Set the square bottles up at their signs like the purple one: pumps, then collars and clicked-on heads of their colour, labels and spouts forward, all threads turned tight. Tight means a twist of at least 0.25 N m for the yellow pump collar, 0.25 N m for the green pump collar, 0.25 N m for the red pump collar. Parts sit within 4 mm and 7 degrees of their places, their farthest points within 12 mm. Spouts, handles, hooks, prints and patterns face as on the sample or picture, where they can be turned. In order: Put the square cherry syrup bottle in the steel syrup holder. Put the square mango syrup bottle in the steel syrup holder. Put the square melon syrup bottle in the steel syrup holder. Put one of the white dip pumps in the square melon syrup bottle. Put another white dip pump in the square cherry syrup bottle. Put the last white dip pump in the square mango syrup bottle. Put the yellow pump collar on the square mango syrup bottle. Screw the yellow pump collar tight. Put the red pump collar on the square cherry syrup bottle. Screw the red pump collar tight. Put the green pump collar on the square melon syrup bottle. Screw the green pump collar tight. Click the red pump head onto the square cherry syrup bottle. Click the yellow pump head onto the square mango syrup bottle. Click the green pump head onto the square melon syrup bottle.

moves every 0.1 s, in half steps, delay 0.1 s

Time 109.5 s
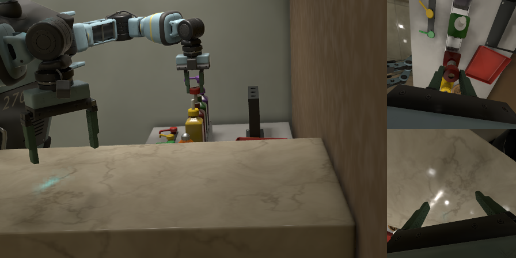C517 R430589523499600501418500442110e356551533 L489619761500600499599500489035e424563802

L500516500
L500510500
hold
L500508500500500502500
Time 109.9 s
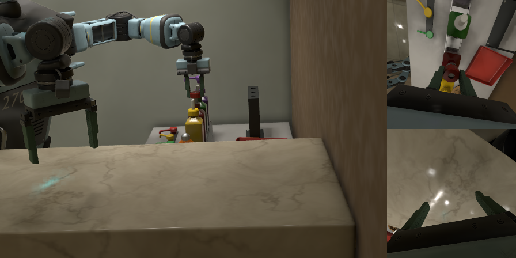C517 R429589523499600501418500442110e356551533 L489623761501600500599499489035e424563802

hold
hold
L500504498
L500500498
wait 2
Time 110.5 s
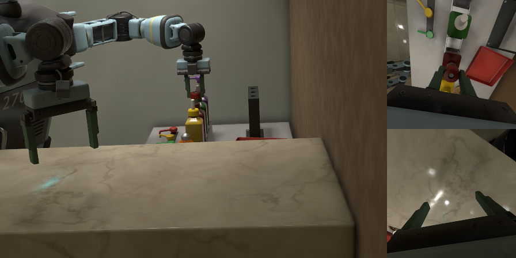C517 R430589523499600501418500442110e356551533 L489623761500600500599500489035e424563801

hold
L500502500
L500504500
L500506500
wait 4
L500504500
hold
hold
L500506500
hold
L500508500
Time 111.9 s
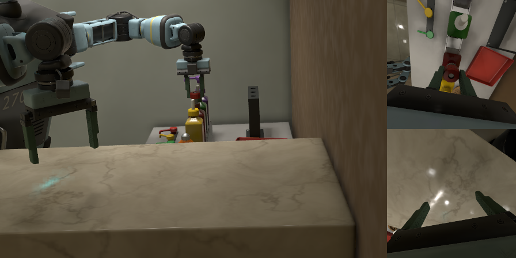C517 R430589523499600501418500442110e356551533 L489623761500600500599500489035e424563801

hold
L504502499
hold
L500502500
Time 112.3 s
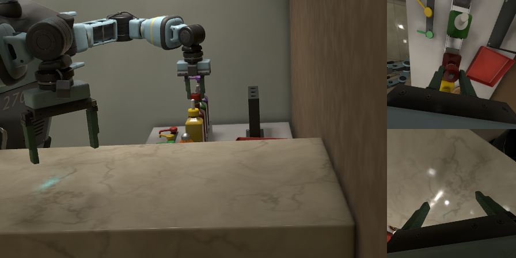C517 R430589523499600501418500442110e356551533 L489624761500600500599500489035e424564801

L500506500
L500506500
L500506500
L500506500
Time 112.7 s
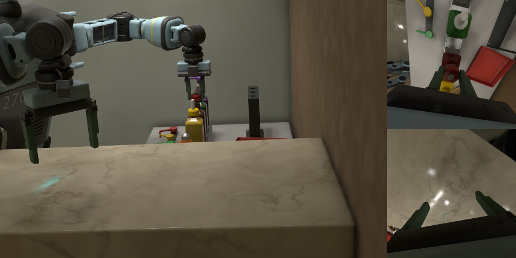C517 R430589523499600501418500442110e356551533 L490625761500600500599500489035e424564801

L500506500
L500506500
L500506500
L500506500
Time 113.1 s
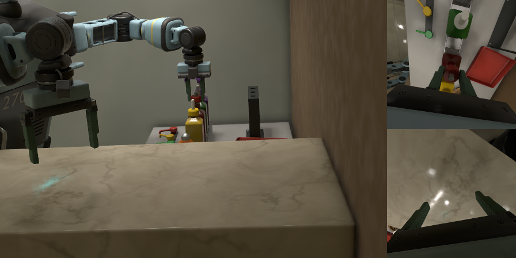C517 R430589523499600501418500442110e356551533 L489627761500600500599500489035e425564801

L500506500
L500506500
L500506500
L500506500
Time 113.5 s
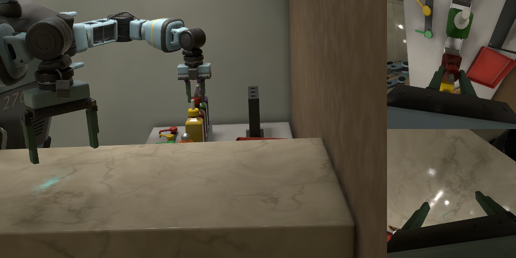C517 R430589523499600501418500442110e356551533 L489628761500600500599500489035e425564801

L500508500
hold
L500508500
hold
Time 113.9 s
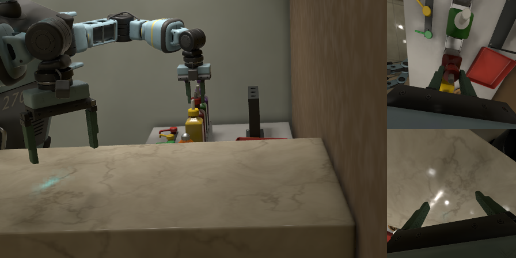C517 R429589523499600501418500442110e356551533 L489628761500600500599500489035e425564801

L500506500500500500500
hold
L500504500500500502500
L500500500500500500500
hold
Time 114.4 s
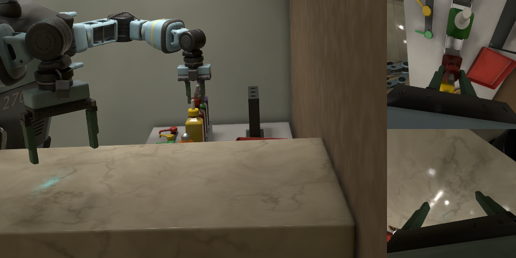C517 R430589523499600501418500442110e356551533 L489629761500600500599500489035e425564801

hold
hold
hold
L502502500500472500500
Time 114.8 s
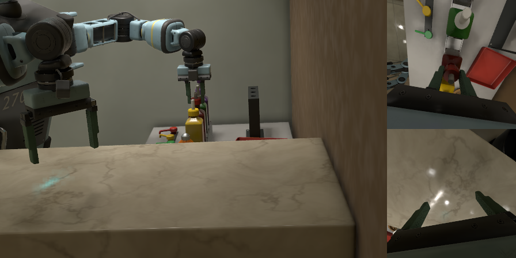C517 R430589523499600501418500442110e356551533 L489629761500600500599500489035e425564801

L502504500500446500500
L500508500500436500500
L500510500500436498500
L502510500500444498500
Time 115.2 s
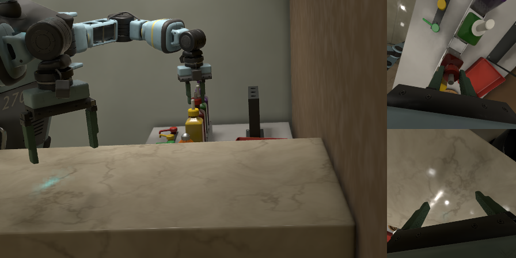C517 R429589523499600501418500442110e356551533 L489629762499600500596500527035e425564801

L502504500500456500500
R500500500 L502502500500470500500
L502504500500488498500
L502504500500536500500
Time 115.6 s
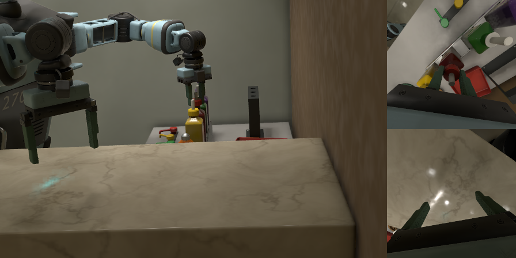C517 R430589523499600501418500442110e356551533 L489630761500600500585500552036e425564801

L502504500500586500500
L502504500500612500500
L500504500500616500500
L500504500500618500500
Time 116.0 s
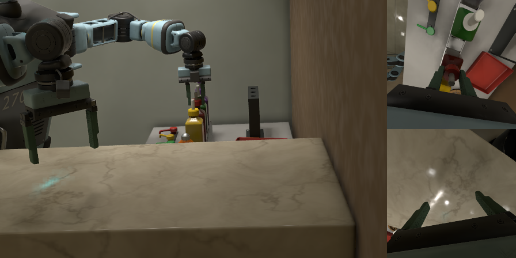C517 R430589523499600501418500442110e356551533 L489630761500600500600500493036e425564801

L500504500500618500500
L502504500500618500500
L502504500500618502500
L500504500500616500500
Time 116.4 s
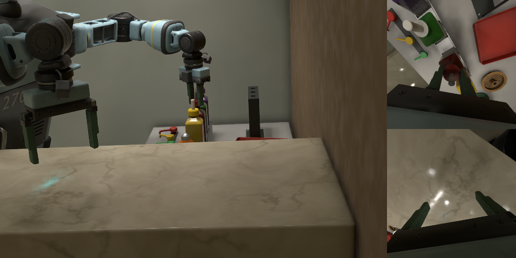C517 R430589523499600501418500442110e356551533 L489630762500600500559500419036e425564801

L500504500500616500500
L500504500500618500500
L500504500500618502500
L500504500500618502500
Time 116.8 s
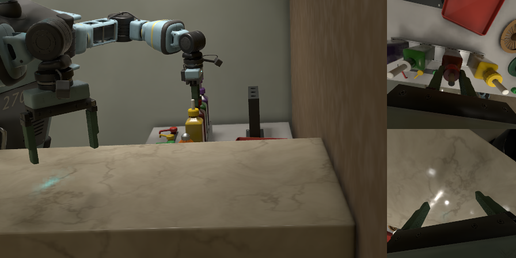C517 R430589523499600501418500442110e356551533 L489630762500600500476500403036e425564801

L500504500500616500500
L500504500500616500500
L500504500500616500500
L500504500500616500500
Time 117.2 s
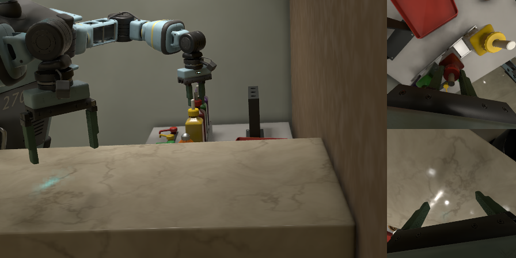C517 R430589523499600501418500442110e356551533 L489630762500600500411500455036e425563801

L500504500500616500500
L502504500500618500500
L502504500500616500500
L500504500500616500500
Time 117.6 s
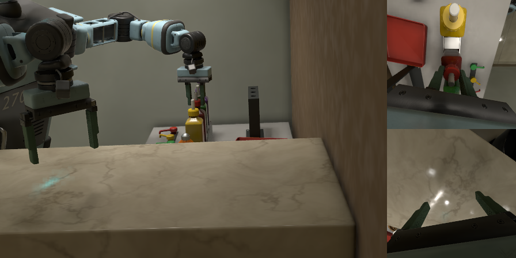C517 R430589523499600501418500442110e356551533 L489630762500600500408500539036e425563801

L500504500500618500500
L502504500500618500500
L502504500500616500500
L500504500500616500500
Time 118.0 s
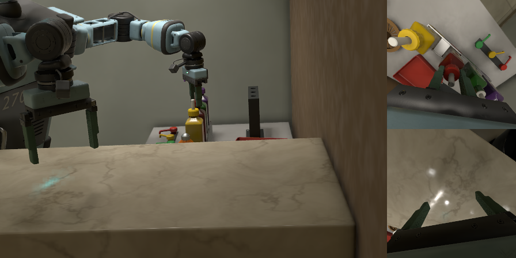C517 R430589523499600501418500442110e356551533 L489630762500600501470500595036e425563801

L500504498498608500512
L502504498498568500500
L502502500500526500500
hold
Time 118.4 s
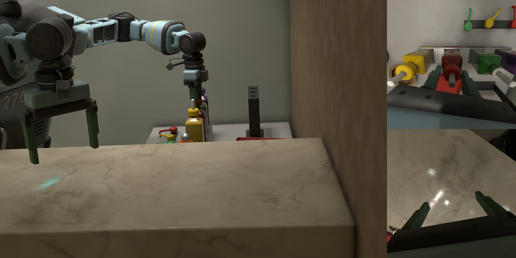C517 R430590523499600501418500442110e356551533 L490631761500600500530500595048e425563801

hold
hold
L500500500500452500500
L500500500500404500500
L500500500500388500500
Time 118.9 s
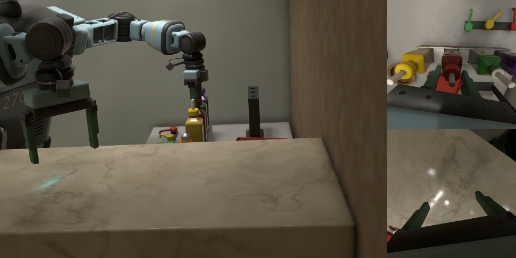C517 R430589523499600501418500442110e356551533 L490631762500600500527500596048e425563801

L500500500500386500500
L500500500500386500500
L500500500500384500500
L500500500500384502500
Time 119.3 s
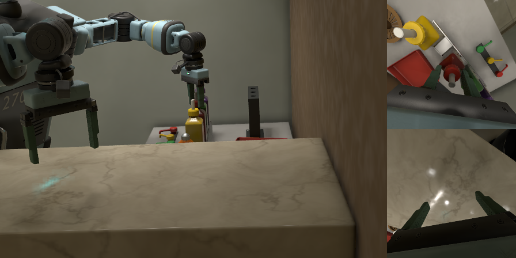C517 R430589523499600501418500442110e356551533 L490631761500600500437500578048e425563801

L500500500500386502500
L500500500502386500500
L500500500502386500500
L498500500500386500500
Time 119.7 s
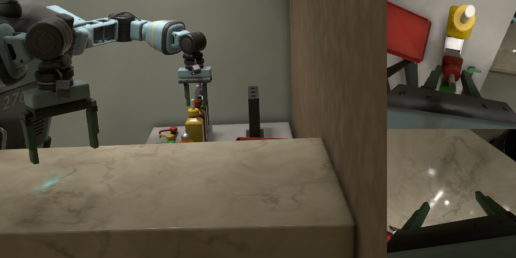C517 R430589523499600501418500442110e356551533 L490631761500600500400500502048e425563801

L498500500500386500500
L500500500500388500500
L500500500500386500500
L500500500500384500500
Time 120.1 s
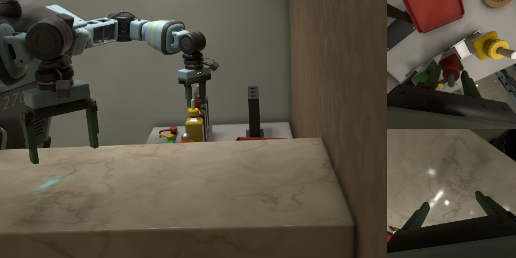C517 R430589523499600501418500442110e356551533 L489631762500600500433500426048e425563801

L500500500500384500500
L500500500500386500500
L500500500500386500500
L500500500500386500500
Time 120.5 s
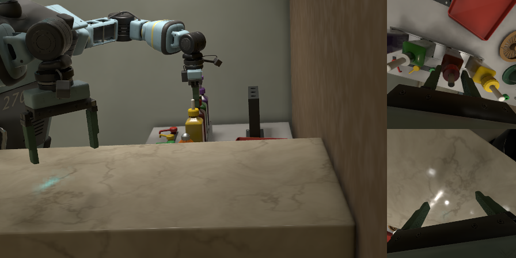C517 R430589523499600501418500442110e356551533 L489630762500600500503500400048e425563801

L500500500500386500500
L500500500500386500500
L500500500500386500500
L500500500500386500500
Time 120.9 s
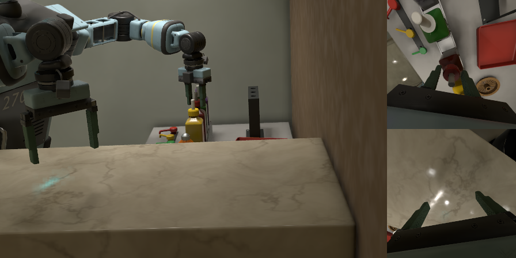C517 R430589523499600501418500442110e356551533 L490630762500600500578500437048e425563801

L500500500500386500500
L500500500500386500500
L500502500500394500485
L500502500500434500500
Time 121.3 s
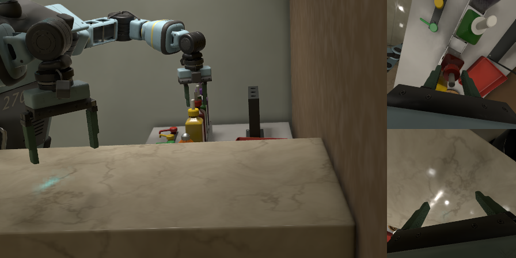C517 R430589523499600501418500442110e356551533 L490630762501600500596500528048e425563801

L500500500500476500500
hold
hold
L500498498500500500496
hold
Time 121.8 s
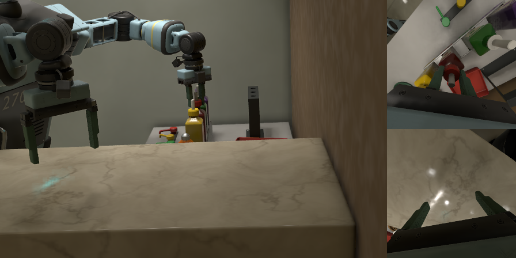C517 R430589523499600501418500442110e356551533 L490631762501600500583500555036e425563801

hold
hold
L500500500500548500500
L500500500500596500500
L500500500500614500500
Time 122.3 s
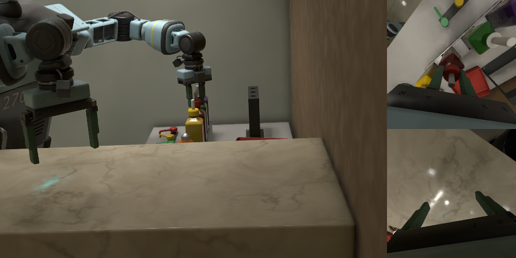C517 R430589523499600501418500442110e356551533 L490631761501600500585500552036e425563801

L500500500500614500500
L500500500500614500500
L500500500498616500500
L500500500498614500500
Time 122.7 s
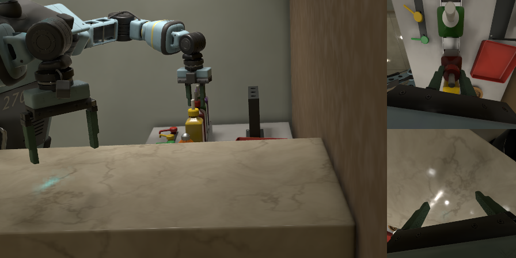C517 R430589523499600501418500442110e356551533 L490631762500600500595500470036e425563801

L500500500500616500500
L500500498500614500500
L502500498498614500500
L502500500498614500500
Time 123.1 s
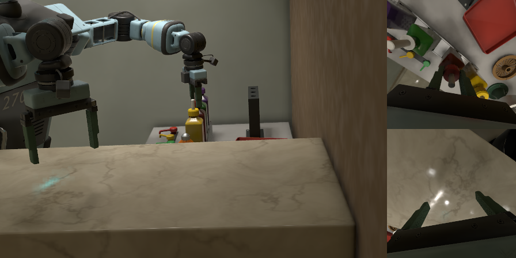C517 R430589523499600501418500442110e356551533 L489631762500600500529500404036e425563801

L500500500498616500500
L500500500498614500500
L500500498498614500500
L500500498498612500500
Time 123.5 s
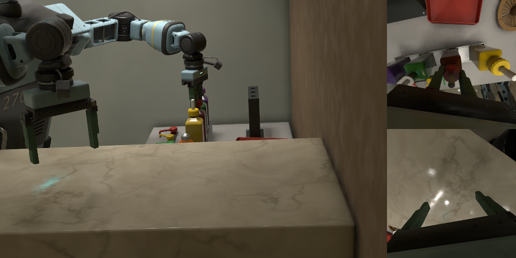C517 R430589523499600501418500442110e356551533 L490631762500600500445500416036e425563801

L500500498498614500500
L500500500498614500500
L500500500498616500500
L500500500500614500500
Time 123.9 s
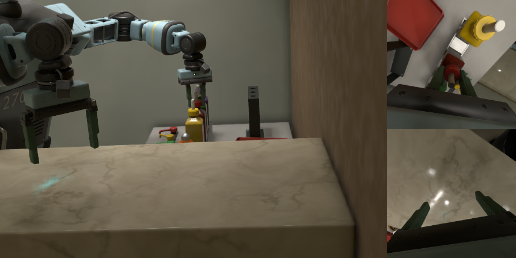C517 R430589523499600501418500442110e356551533 L490631762500600500401500487036e425563801

L500500500500614500500
L500500500500614500500
L500500500500614500500
L500500500500616500500
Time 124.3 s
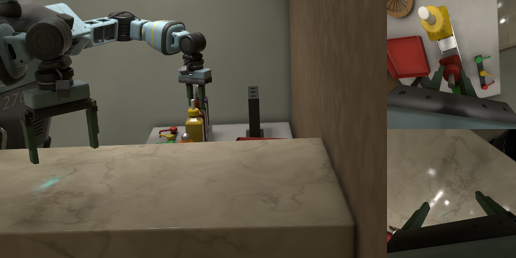C517 R430589523499600501418500442110e356551533 L490631762500600501425500566036e425563801

L500500500500614500500
L500500500500614500500
L500500500500606500512
L500500500500566500500
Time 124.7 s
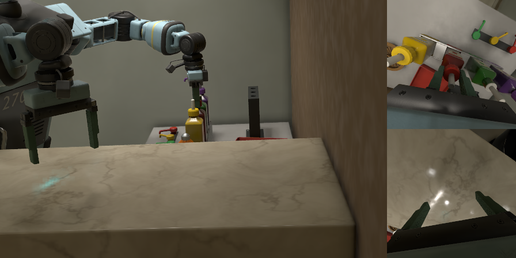C517 R430589523499600501418500442110e356551533 L490631762500600500502500600036e425563801

L500500500500524500500
hold
hold
hold
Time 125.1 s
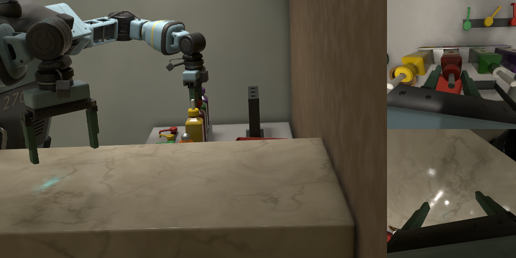C517 R430589523499600501418500442110e356551533 L490631762501600500532499595048e425562801

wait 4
L500500502500452500500
L500500502500404500500
L500500500500386500500
L500500500500384502500
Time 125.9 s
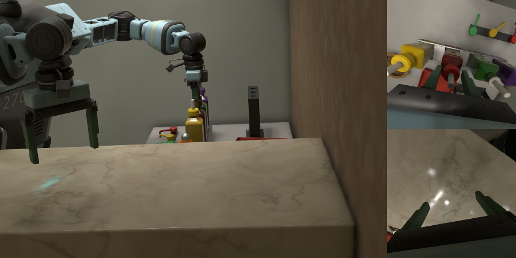C517 R430589523499600501418500442110e356551533 L490631762501600500508500600048e425562801

L500500500500388502500
L500500500502386500500
L500500500502386500500
L498500500500386500500
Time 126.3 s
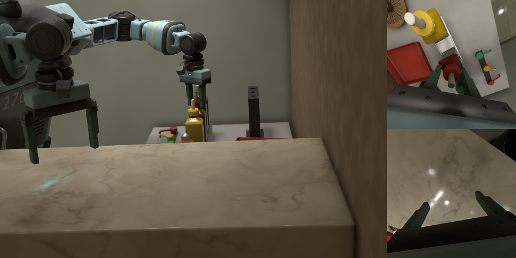C517 R430589523499600501418500442110e356551533 L490631762500600501422499562048e425563801

L500500500500386500500
L500500500500386500500
L500500500500386500500
L500498500500386500500
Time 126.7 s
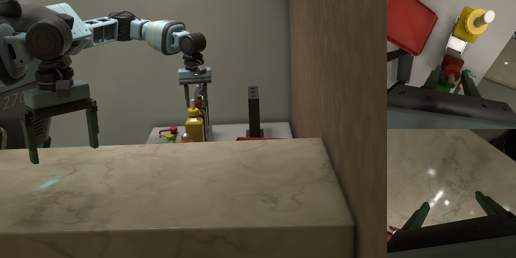C517 R430589523499600501418500442110e356551533 L490631762500600500402500481048e425562801

L500500500500384502500
L500500500500384502500
L500500500500386500500
L500500500500386500500
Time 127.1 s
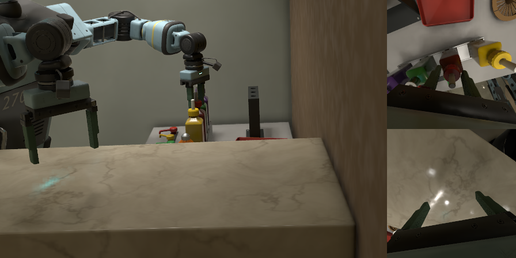C517 R430589523499600501418500442110e356551533 L490631762499600500451499413048e425562801

L500500498500386500500
L500500498500386500500
L500500500500386500500
L500500500500386502500
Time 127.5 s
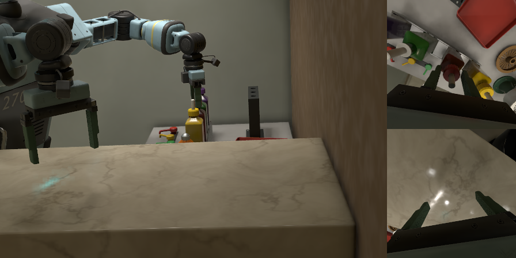C517 R430589523499600501418500442110e356551533 L490631762500600499534499406048e425562801

L500500500500386502500
L502500500502386500500
L502500500502384500500
L500500500500386500500
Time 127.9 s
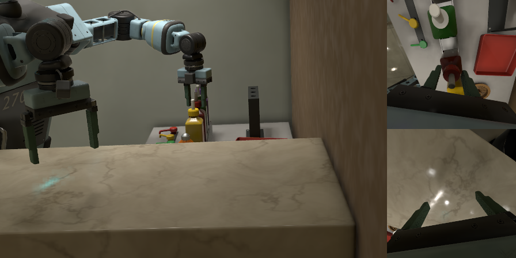C517 R430589523499600501418500442110e356551533 L490631762500600500594500465048e425562801

L498500500500386500500
L500500500500394500485
L500500500500434500500
hold
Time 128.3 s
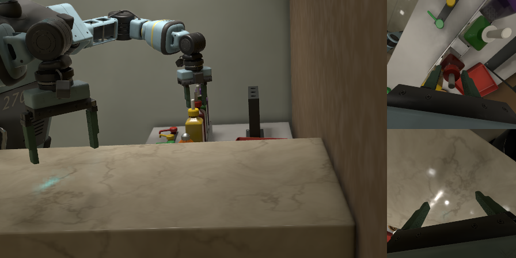C517 R430589523499600501418500442110e356551533 L490631762501600500588500547043e425562801

hold
L500500500500500500500
L500500500500500500496
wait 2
L500500500500548500500
L500500500500596500500
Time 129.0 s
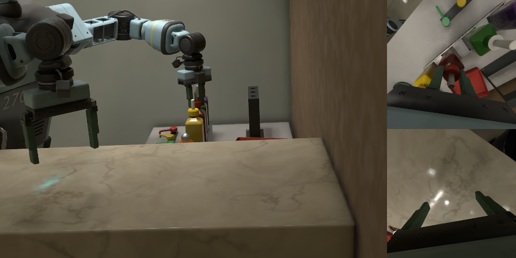C517 R430589523499600501418500442110e356551533 L490631762501600500583499556035e425562801

L500500500500612500500
L500500500500614500500
L500500500500614500500
L500500500498614500500
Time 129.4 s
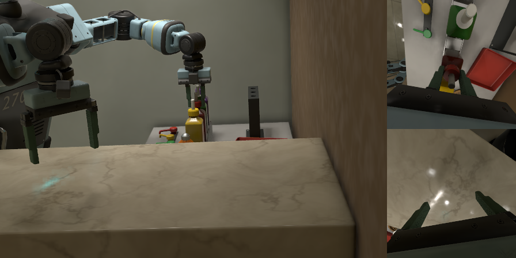C517 R430589523499600501418500442110e356551533 L490631762501600500598499481035e425562801

L500500500498614500500
L500500500500614500500
L500500500500614500500
L500500500498614500500
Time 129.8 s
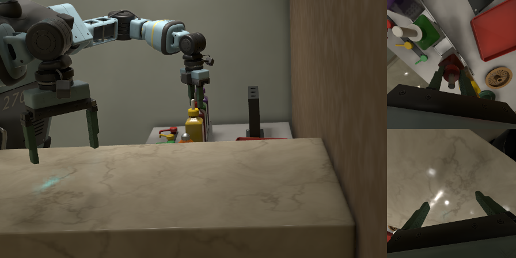C517 R430589523499600501418500442110e356551533 L490631762500600500558500419035e425562801

L500500500498616500500
L500500500498616500500
L500502500498614500500
L500502500498614500500
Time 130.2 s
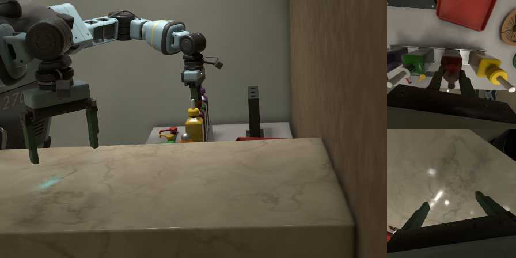C517 R430589523499600501418500442110e356551533 L490631762500600500465500406035e425562801

L500502498500616500500
L500502498500614500500
L500500500498614500500
L500500502498614500500
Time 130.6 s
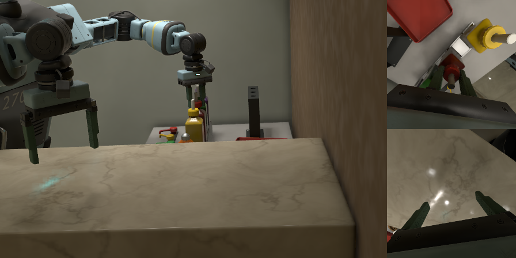C517 R430589523499600501418500442110e356551533 L490631761500600501406500466035e425562801

L500500502500614500500
L500502500500614500500
L500502500500614500500
L500502500500614500500
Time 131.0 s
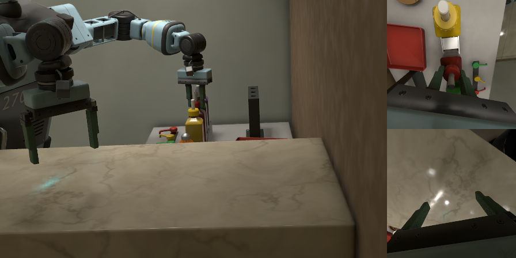C517 R430589523499600501418500442110e356551533 L490631762500600500413500549035e425562801

L500500500500614500500
L500500500500614500500
L500500500500614500500
L500500500500608500512
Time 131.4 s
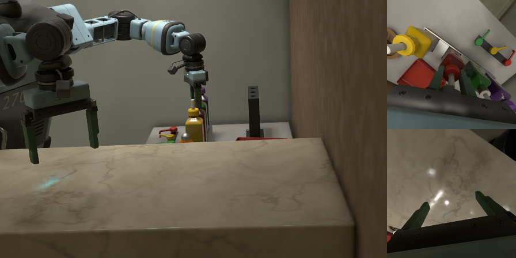C517 R430589523499600501418500442110e356551533 L490632762500600501470500595035e425562801

L502500500500568500500
L500500500500524500500
L500502500
hold
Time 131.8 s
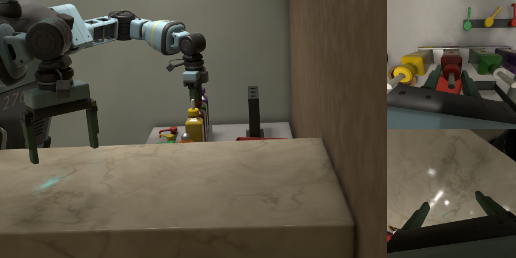C517 R430589523499600501418500442110e356551533 L490632761501600501532499595047e425562801

L500500500
hold
hold
L500500500500462500500
L500500500500424500500
